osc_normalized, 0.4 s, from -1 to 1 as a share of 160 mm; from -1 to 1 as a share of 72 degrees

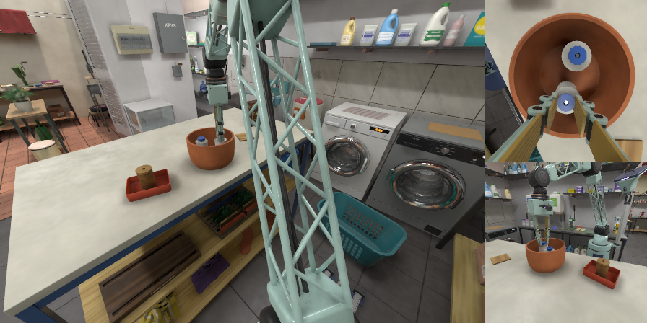R 735 -377 147, 0 0 -100, 86 -51 0, 33. Camera 44 147 527, 60 -59 -53, -70 -71 0

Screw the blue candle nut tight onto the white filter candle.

[0.001, 0.000, -0.002, 0.000, 0.000, -0.485, 0.71]
